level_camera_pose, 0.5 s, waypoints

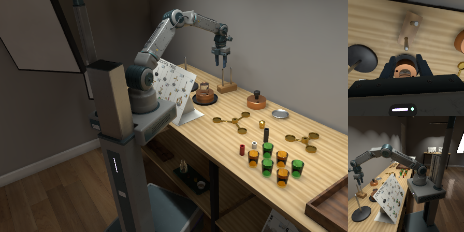R 237 730 1850, 0 100 0, 71 0 -70, 46. Base. Camera 923, -4 50 86, 100 8 0
R559682712500600500571500430046 B500500500

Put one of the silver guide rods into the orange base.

R563697716500600500572500430046
